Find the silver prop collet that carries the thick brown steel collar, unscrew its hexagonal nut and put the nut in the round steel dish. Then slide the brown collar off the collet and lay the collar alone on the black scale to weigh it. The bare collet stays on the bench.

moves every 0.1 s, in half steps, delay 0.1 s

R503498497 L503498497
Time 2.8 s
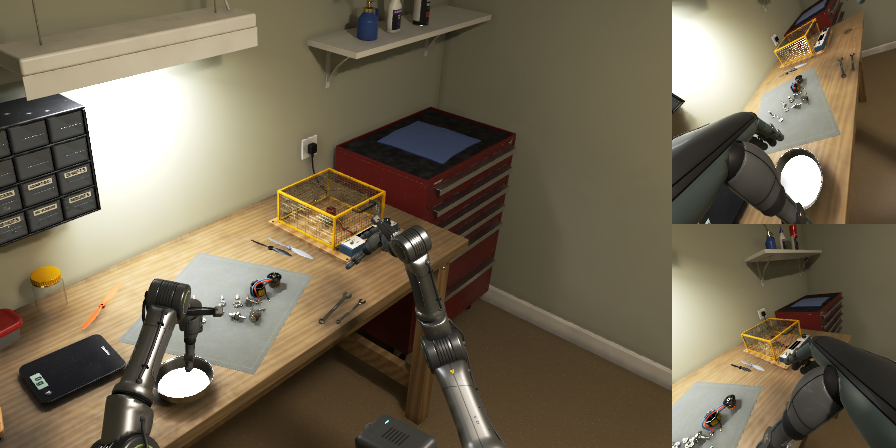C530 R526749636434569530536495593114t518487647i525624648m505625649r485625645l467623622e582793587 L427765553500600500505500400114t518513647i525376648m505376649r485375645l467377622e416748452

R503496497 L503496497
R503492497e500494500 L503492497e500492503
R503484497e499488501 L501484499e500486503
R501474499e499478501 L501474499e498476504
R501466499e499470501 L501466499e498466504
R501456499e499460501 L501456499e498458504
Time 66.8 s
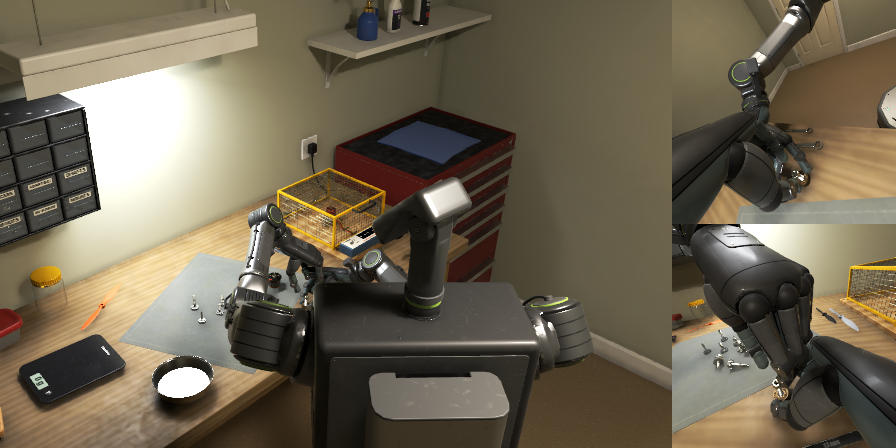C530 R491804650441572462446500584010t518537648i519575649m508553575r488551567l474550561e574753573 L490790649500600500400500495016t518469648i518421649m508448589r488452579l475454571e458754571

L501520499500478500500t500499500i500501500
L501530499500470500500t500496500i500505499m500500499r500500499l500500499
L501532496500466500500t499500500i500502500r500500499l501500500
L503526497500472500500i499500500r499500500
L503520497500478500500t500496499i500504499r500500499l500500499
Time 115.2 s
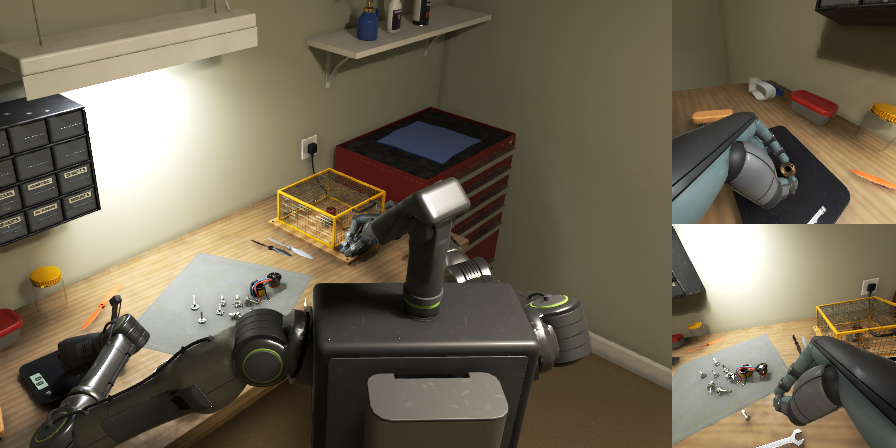C530 R519768667442572462446500584000t517545647i522559649m508552581r488549572l475548565e591738586 L350796579475575562593500537010t518464648i518425649m508446574r488449567l474450560e385757470

L500522497
L503514497
hold
hold
hold
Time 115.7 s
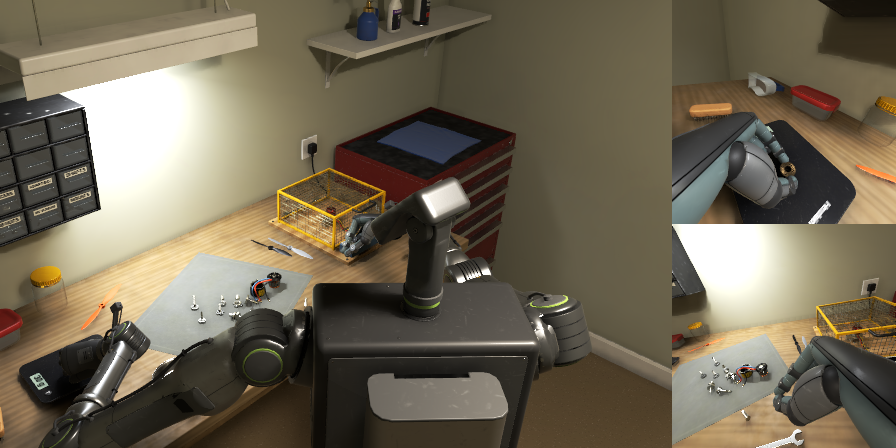C530 R519768667442572462446500584000t517544647i522558649m508552581r488549572l475548565e591738586 L349801579475574562593500537010t518464648i518425649m508446574r488449567l474450560e388760470

hold
Lt500495499i501504499
Lt499500500i500501500
Lt500501500i500499500
hold
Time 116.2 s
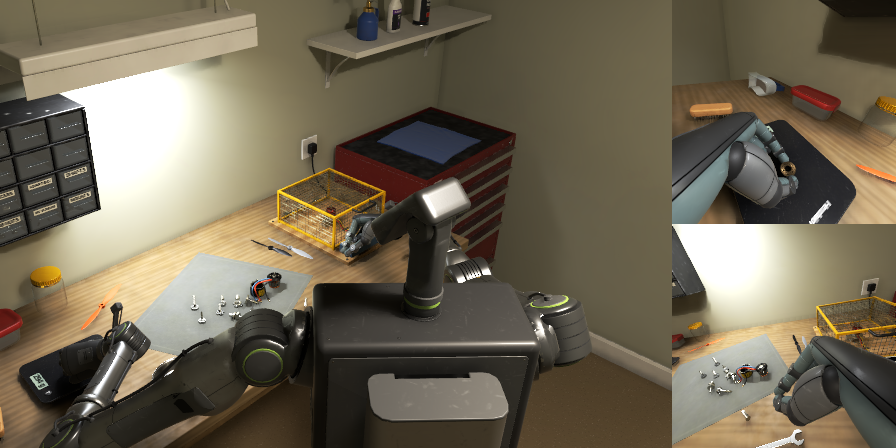C530 R519768667442572462446500584000t517544647i522558649m508552581r488549572l475548565e591738586 L349801579475574562593500537011t519464648i518424649m508446574r488449567l474450560e388760470

Lt500501500i500499500
Lt500502500i500499500
Lt500506500i500495500m500500501r500500501l500500501
Lt499510500i500490500m500500502r500500504l500501502
Lt498511500i499489500m500501507r500501505l501502506
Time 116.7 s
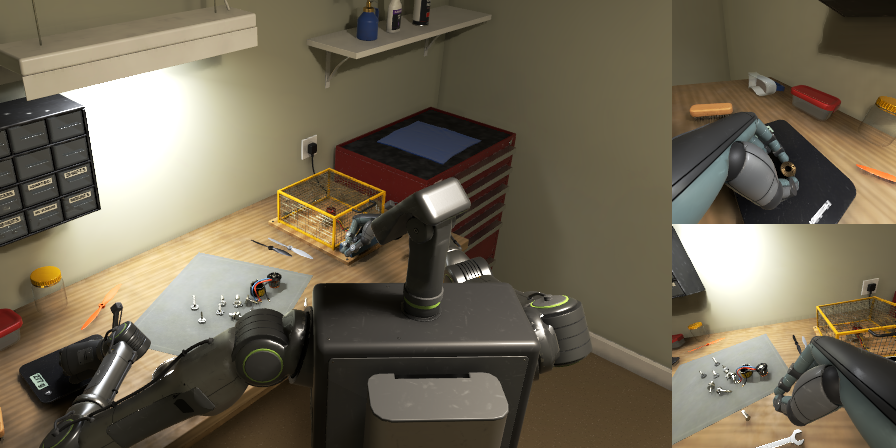C530 R519768667442572462446500584000t517544647i522558649m508552581r488549572l475548565e591738586 L350801579475574562593500537015t519467648i518422649m508446574r488449567l474450560e388760470

Lt498509500i499491500m499501507r500504505l502504505
Lt498506500i499494500m499500507r500503505l501502506
Lt499501500i500497500m500501508r500501507l500500505
Lt500493500i501505500m500501505r500500504l500499503
Lt500488499i501510499m500501499r500499498l501499498
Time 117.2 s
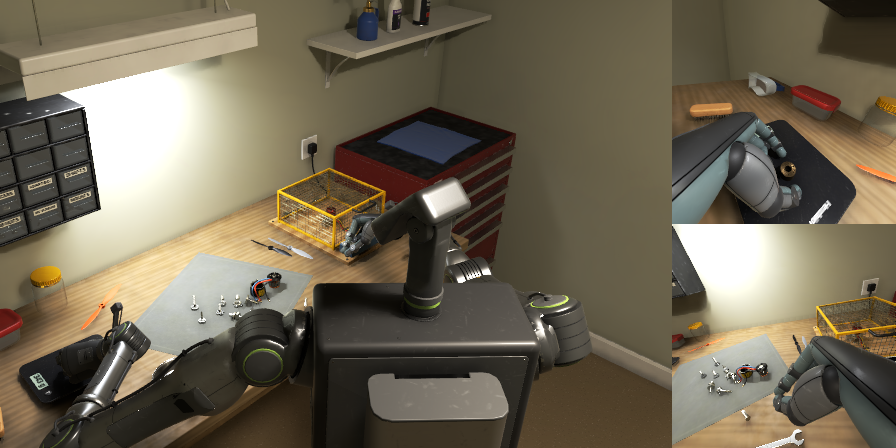C530 R519768667442572462446500584000t517544647i522558649m508552581r488549572l475548565e591738586 L350801579475574562593500537030t518477648i518410649m507448585r488452576l474454569e388760470

Lt500487498i501512498m500500496
Lm500500496r500500496l501499497
L511476502t498509501i499495501m500500503r500500502l500501503
L527438511500502500500t498513502i499492502m500500503
L554408524501512501500t499510502
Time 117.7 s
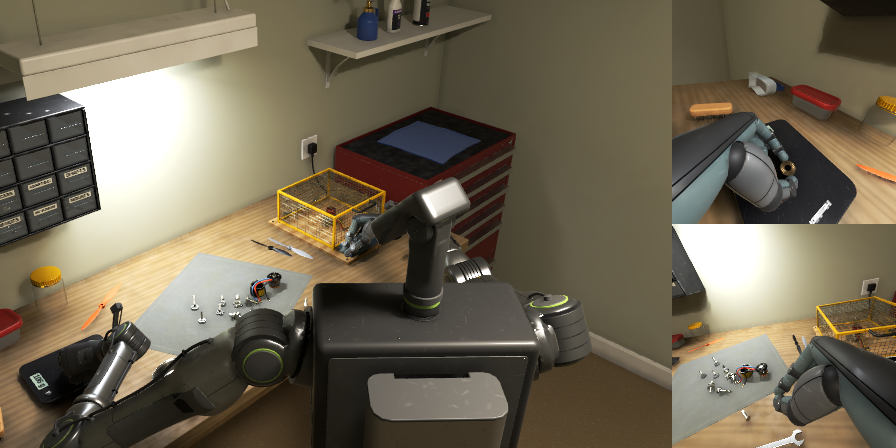C530 R518768667442572462446500584000t517544647i522558649m508552581r488549572l475548565e591738586 L350801579475575562593500537014t519466646i519420648m508449584r488452574l475453567e388760470

L580400537501524501500t500502501m500500502r500500502
L603412547500534500500l500500501
L619430554501538499500
L627444559501538499500r500500501
L633458561503536500500
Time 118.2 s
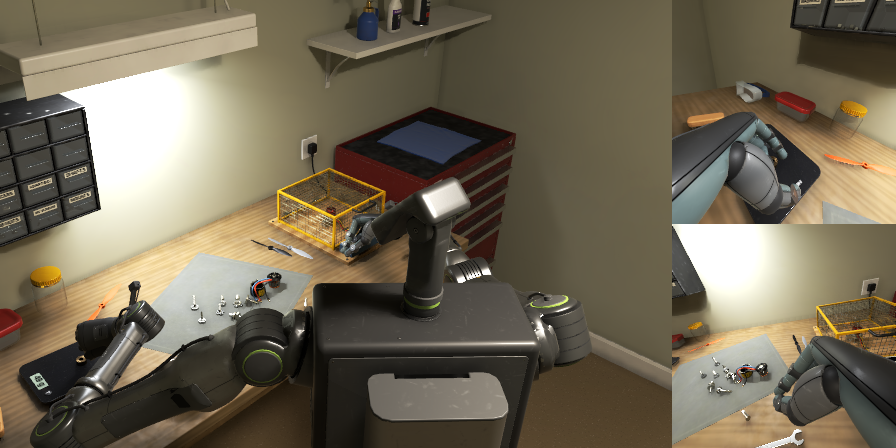C530 R519768667442572462446500584000t517544647i522558649m508552581r488549572l475548565e591738586 L364785586484574565597500524026t517475649i518414649m508449588r488452578l474454571e384755474

L635464563503534500500
L636472564503532500500
L636478564503530500500
L638482565501530499500
L638486565501528499500
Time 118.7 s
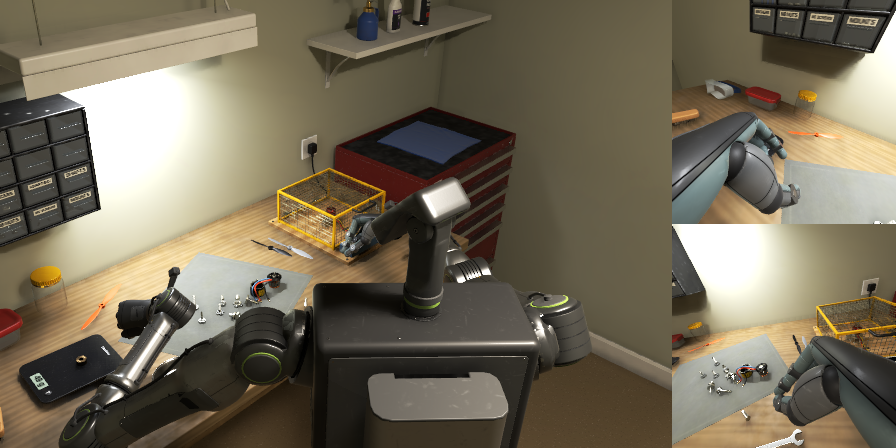C530 R519768667442572462446500584000t517544647i522558649m508552581r488549572l475548565e591738586 L390779598498574568600500502026t518475649i518414649m508449588r488452579l474454571e394768485

L638490565501528499500
L639494564503528500500
L639498564503528500500
L641500565503528500500
L639504567503528500500
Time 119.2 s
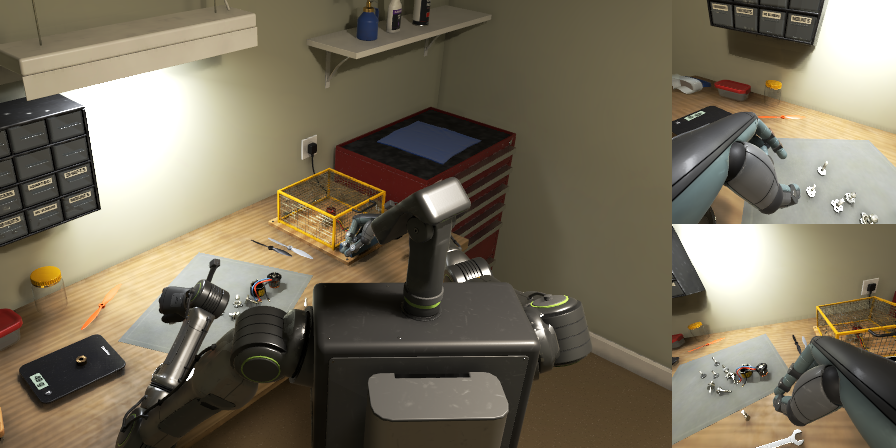C530 R519768667442572462446500584000t517544647i522558649m508552581r488549572l475548565e591738586 L416778611511573567599500484026t518475649i518414649m508449588r488452579l474454571e414785501

L639506567503528500500
L638508565503528500500
L639512564501530499500
L636516564501530499500
L636520564501532499500
